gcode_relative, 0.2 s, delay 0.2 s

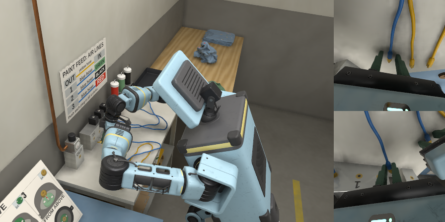R 601 12 73, 21 25 -94, -52 85 11, 13. L 518 123 15, 18 27 -95, -83 56 1, 34. Base. Camera 58 1021 1059, 19 -80 -57, -95 -29 8

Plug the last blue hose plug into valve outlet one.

T1 G91 G1 X0.0 Y0.0 Z0.0 A0.0 B0.0 C0.0 S0.0
T2 G91 G1 X0.0 Y0.0 Z0.0 A0.0 B0.0 C0.0 S0.0
